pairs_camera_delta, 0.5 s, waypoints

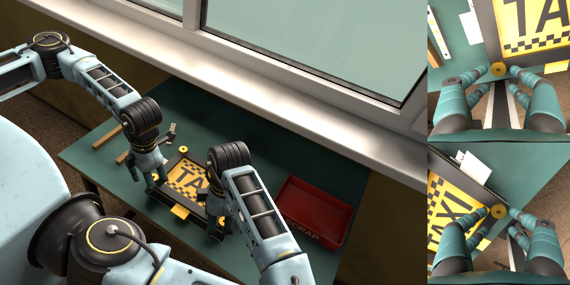R 6 187 726, -10 69 71, 7 72 -69, 35, tips 19 -26 131, 19 25 131, -19 25 131, -19 -25 131. L -173 98 789, -10 69 72, 70 56 -45, 35, tips 18 26 131, 19 -26 131, -19 -25 131, -19 26 131. Base. Camera 731, 10 -69 -72

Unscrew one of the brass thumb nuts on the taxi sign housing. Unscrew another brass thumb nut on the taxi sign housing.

R: position x=+12 y=-12 z=+14 rotation rx=-7.4 ry=+51.4 rz=+53.0 thumb thumb_x=+0 thumb_y=+0 thumb_z=+0 index index_x=+0 index_y=+0 index_z=+0 middle middle_x=+0 middle_y=+0 middle_z=+0 ring ring_x=+0 ring_y=+0 ring_z=+0 | L: position x=-3 y=-16 z=+15 rotation rx=-7.4 ry=+51.5 rz=+53.4 grip=+1 thumb thumb_x=+0 thumb_y=+1 thumb_z=+0 index index_x=+0 index_y=+0 index_z=+0 middle middle_x=+0 middle_y=+0 middle_z=+0 ring ring_x=+0 ring_y=+0 ring_z=+0 | base forward=+0 left=+0 turn_left=+0.0
